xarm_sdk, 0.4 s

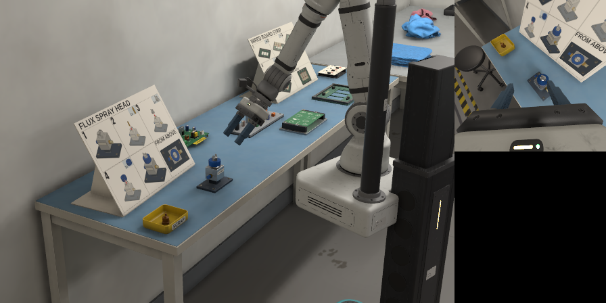R 366 256 171, 18 64 -74, 96 -27 0, 70. Camera -1068 1532 918, 70 -61 -38, -66 -75 0
arm.set_servo_cartesian([366.1, 256.4, 171.5, 180.0, -41.9, 74.1])
arm.set_gripper_position(542)

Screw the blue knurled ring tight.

finish()
